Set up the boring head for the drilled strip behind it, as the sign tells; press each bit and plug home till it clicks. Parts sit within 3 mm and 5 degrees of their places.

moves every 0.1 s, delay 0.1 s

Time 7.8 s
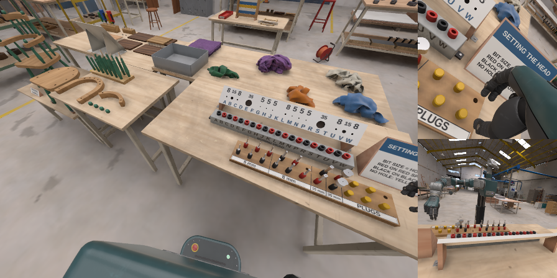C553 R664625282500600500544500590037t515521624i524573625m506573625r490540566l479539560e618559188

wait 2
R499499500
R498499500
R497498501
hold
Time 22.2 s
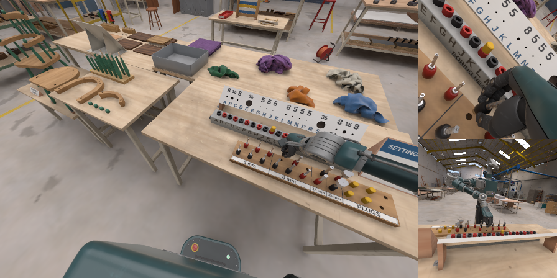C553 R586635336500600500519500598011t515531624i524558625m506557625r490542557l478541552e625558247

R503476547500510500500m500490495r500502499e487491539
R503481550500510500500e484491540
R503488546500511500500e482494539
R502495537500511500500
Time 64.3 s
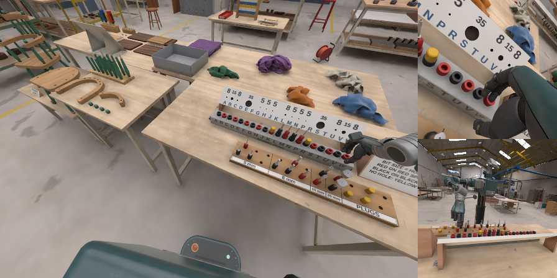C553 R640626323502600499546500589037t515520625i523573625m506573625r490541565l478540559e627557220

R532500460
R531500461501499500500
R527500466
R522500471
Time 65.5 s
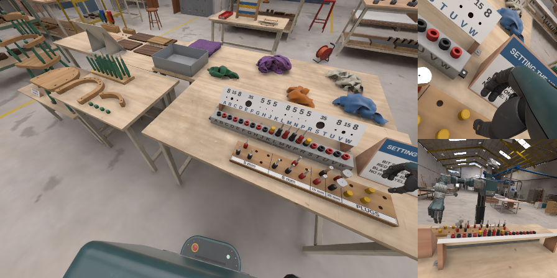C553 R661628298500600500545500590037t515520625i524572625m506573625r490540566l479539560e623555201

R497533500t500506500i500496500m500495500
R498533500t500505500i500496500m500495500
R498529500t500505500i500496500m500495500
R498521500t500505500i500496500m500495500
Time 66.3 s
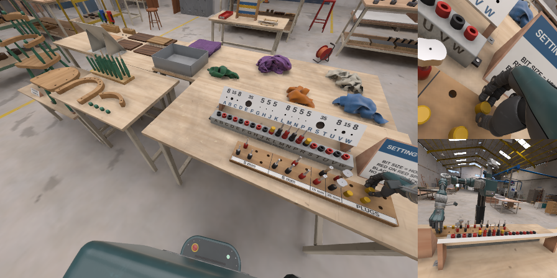C553 R660646298500600500544500590016t515531625i524563625m506562626r490540566l479539560e625556208

Ri500495500
Rt500505499i499499499m499496499
Rt501512497i498497498m499493497r500500497l500500498
Rt502519494i498494497m499490496
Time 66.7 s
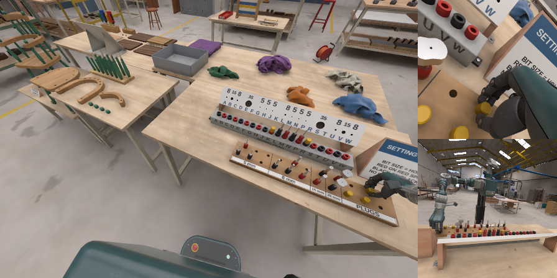C553 R660646298500600500544500590015t515530624i524559625m506561625r490540566l479539560e625557208

Rt502514496i499494498m500493497r500500497l501500497
Rr500500497l501501497
Rt501512497r500500497
R498496500r500500497l500500498
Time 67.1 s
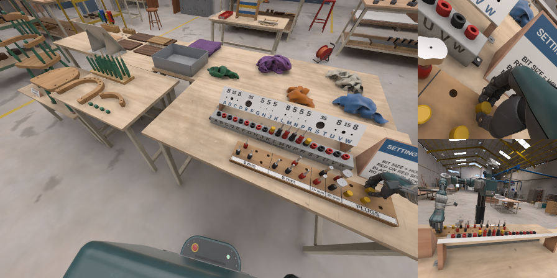C553 R660646298500600500544500590013t515532624i524560625m506560625r490540562l479540556e625557208

R498493500r500500497l500500498
R498488499
R497484500t501513496r500501497l500501498
R495480504
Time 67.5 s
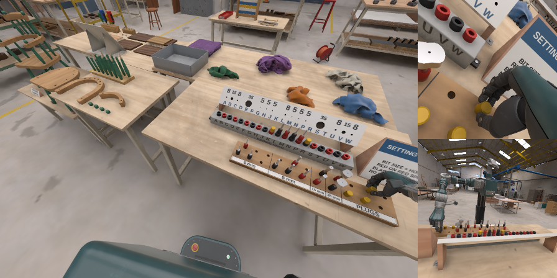C553 R660643298500600500544500590013t515532624i524560625m506560625r490540559l479540554e625556207

R491478511
R484477522r499501499l500501499
R477478531
R472482539500501500500
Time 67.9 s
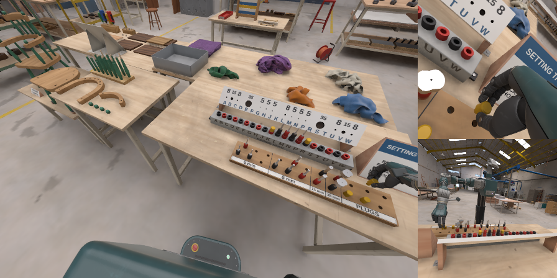C553 R656635304500600500544500590013t515532624i524560625m506560625r490541557l478541552e625556207

R470485542t500513496r500502499l500501499
R468487544500501500500
R468488544
R468491544500501500500
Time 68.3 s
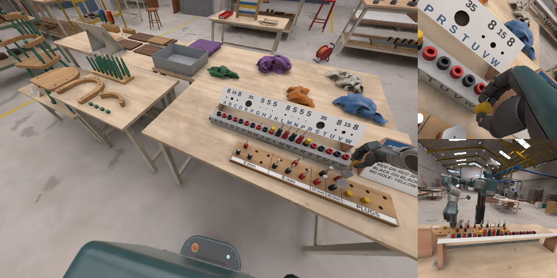C553 R645629321500600500545500589013t515532624i524560625m506560625r490543556l478542551e627557218

R469493543
R473496538e498501537
R478500531
R485504520501501499500
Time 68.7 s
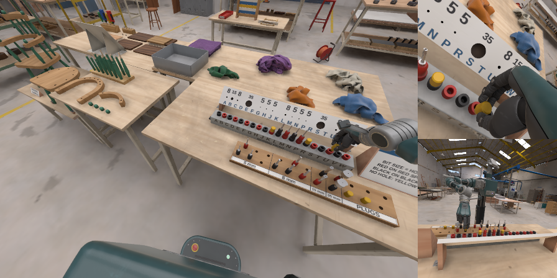C553 R634627338500600499546501589013t515532624i524560625m506560625r490543556l478542551e627559233

R490507510
R496505503500501500500
hold
hold
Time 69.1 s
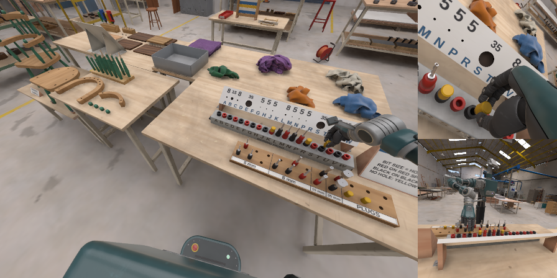C553 R631629343500600500547500588013t515532624i524560625m506560625r490543556l478542551e626560240

hold
Rt502518494i498492497m499491496
R497500500t502519494i498491497m499490496
R496502500500500499500t502520493i498490497m499489496
R497504500
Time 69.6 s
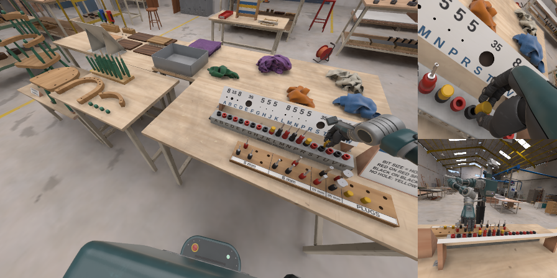C553 R631629343500600500547500588012t515532624i523560625m506560625r490543556l478542551e626560240

R498504499
R499504499
R499505499
R499506499
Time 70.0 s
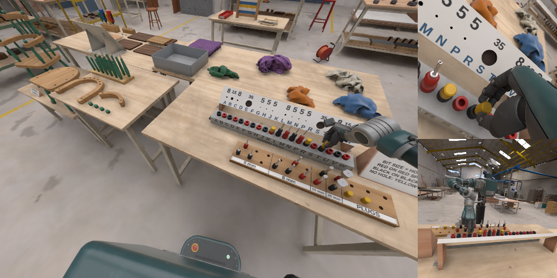C553 R630631343501600499547500588012t515532624i523559625m505560625r490543556l478542551e626561241

R498506499
R498505499
R499505499
R499505499
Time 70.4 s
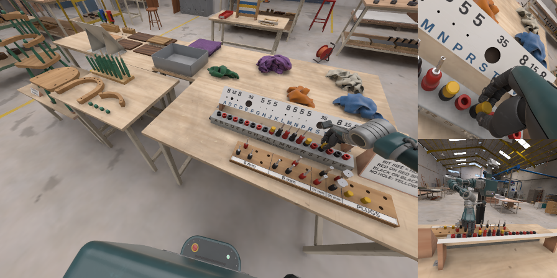C553 R630634343501600499547500588012t515533624i523559625m505560625r490543556l478542551e626561241

R499505499
R499507499t501522492i498489496m500488494
R499509499t502525490i498487495m500486493
R499511499t502528488i498486494m500485493
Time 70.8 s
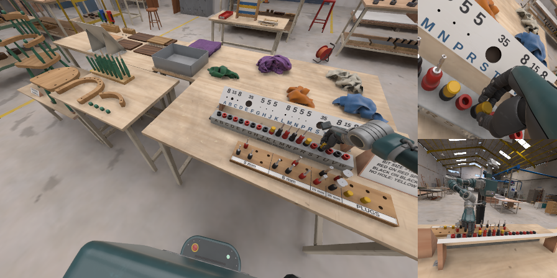C553 R631635344501600500547499588012t515532624i523559625m505559625r490543556l478542551e626562242

R499513499m500486493
R499515498i498488495
R499515498t504528488
hold
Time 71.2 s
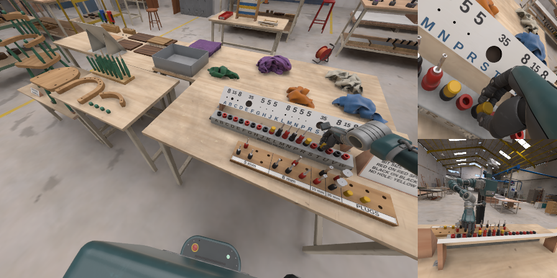C553 R631635344501600501547499588011t514533623i524557624m505559624r490543556l478542551e626563243

R500515499
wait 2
R499506499t502515495i498494498m501493497
R498499499t500501500i500500501m500499500
R498498500t500499500i500501500m500501500
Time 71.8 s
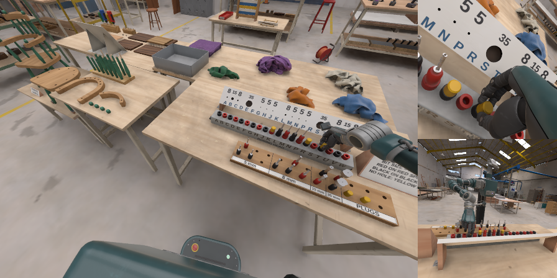C553 R631635344501600500547499588011t515532623i524557624m505560624r490543556l478542551e626562243

Rt500499500i500501500m499502500
R497497499t500499499i500502499m500503500
R498494498t500499500i500503500m500503500
R499488497t500492500i500511500m500509500r500499504l501498502
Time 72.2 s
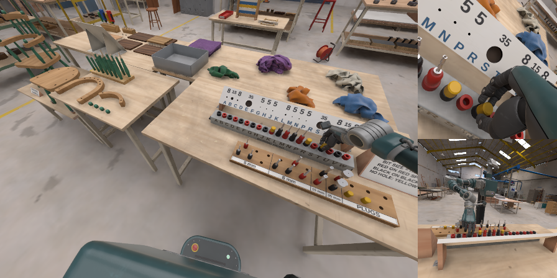C553 R630635343501600499547500588017t514529623i524559624m505563624r490543556l478542551e625562242

R500484495t500487501i500517501m501514501l500499502
R501480487500497500500t501486501i500517501m501515501r500498507l500499504
R502480478500493500500i500511501r500500504l500499503
R505484465500492500500r500501503l501497504
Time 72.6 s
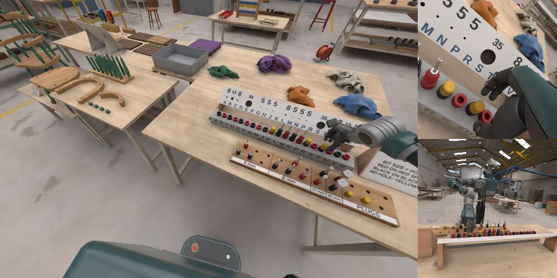C554 R631628340501600499544500590046t515516624i524577625m506577625r490541562l478541554e626560238

R506491456500492500500r500500502l501498503
R507498452500491500500i499501500l501500504
R507502453500491500500
R506504459500492501500r500499501l500500501
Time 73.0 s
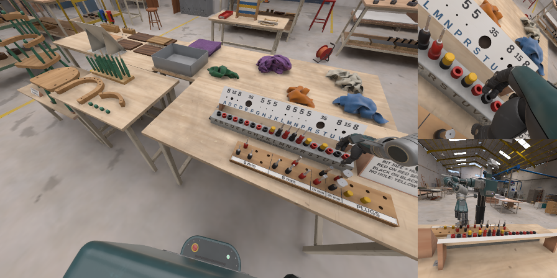C553 R633625323501600500533500594051t515513624i524580626m506580625r490541564l479539559e627558221

R505503467500492501500r500499501l500500501
R502504477500491500500
R501503485500492500500r500500501
R500502493499495500500
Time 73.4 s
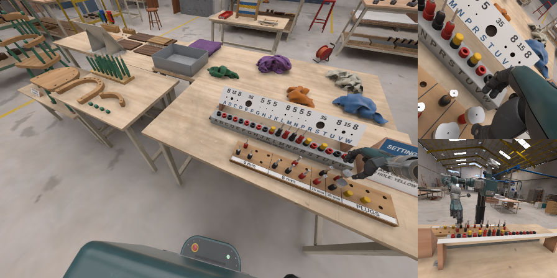C553 R635627311500600500522499598051t515513624i523580626m506580625r490540565l479539560e625556208

hold
hold
hold
R498511499t500503500i500497500m501497500
